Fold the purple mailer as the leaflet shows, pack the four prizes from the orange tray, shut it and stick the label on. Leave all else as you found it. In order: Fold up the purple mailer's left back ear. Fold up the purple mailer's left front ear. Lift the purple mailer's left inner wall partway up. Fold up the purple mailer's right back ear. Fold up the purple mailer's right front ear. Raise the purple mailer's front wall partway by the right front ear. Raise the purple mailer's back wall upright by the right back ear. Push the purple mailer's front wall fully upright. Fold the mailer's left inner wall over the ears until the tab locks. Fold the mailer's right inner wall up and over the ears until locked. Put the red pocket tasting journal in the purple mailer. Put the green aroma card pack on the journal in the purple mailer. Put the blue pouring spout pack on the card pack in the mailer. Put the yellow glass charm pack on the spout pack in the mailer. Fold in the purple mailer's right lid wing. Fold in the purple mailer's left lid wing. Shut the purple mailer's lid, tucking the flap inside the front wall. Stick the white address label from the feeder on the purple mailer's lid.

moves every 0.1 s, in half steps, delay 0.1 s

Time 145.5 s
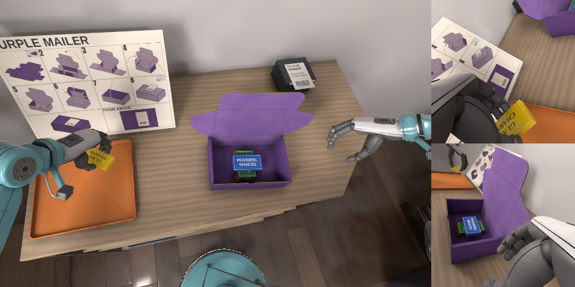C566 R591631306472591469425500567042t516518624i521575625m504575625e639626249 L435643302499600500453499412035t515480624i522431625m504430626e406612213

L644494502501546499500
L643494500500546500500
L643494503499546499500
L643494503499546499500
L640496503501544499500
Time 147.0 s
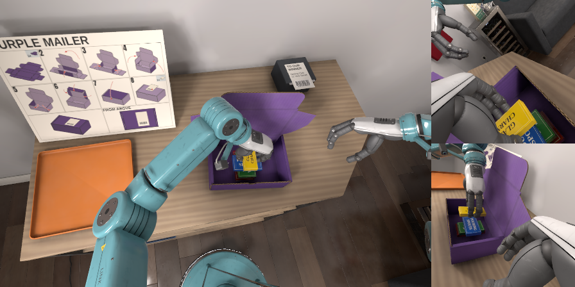C566 R591631306472591469425500567042t516518624i521575625m504575625e639626249 L533647306500600500400500495035t515480624i522431625m504430626e460621261

L497500500500500500500
hold
L500504500
L500532500
L499556501
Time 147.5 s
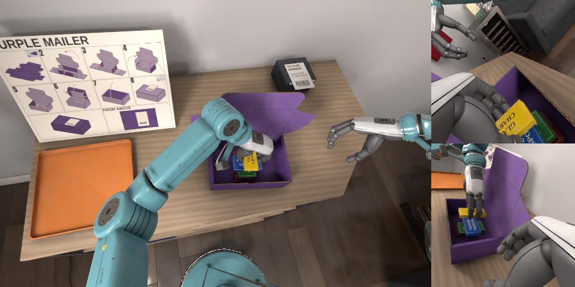C566 R591631306472591469425500567042t516518624i521575625m504575625e639626249 L533648306500600500400500495035t515480624i522431625m504430626e461621261

L497554500
L500534500t501491499i499505499m500503499
L500516500t500497500i500502500m500501500
Lt500501500i500499500m500499500
Lt500501500i500499500m500498500
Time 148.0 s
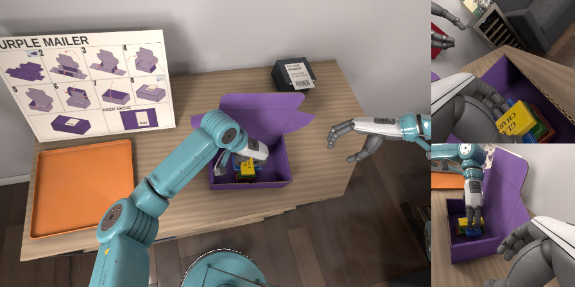C566 R591631306472591469425500567042t516518624i521575625m504575625e639626249 L533658306500600500400500495036t515481625i521430625m504430626e461625258

Lt500502500i500498500m500498500
Lt500502500i500497500m500497500
Lt500505500i500493500m500493500
Lt500505500i500492500m500492500
Lt500503500
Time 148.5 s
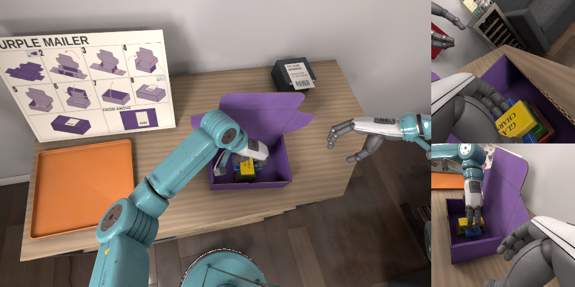C566 R591631306472591469425500567042t516518624i521575625m504575625e639626249 L533658306500600500400500495043t515484625i522426625m504426626e461625258

hold
hold
hold
L500494500t501495500i500503500m500504500
L497458500i499502500m500502500
L493422501500496500500t501491499i499505499m500503499
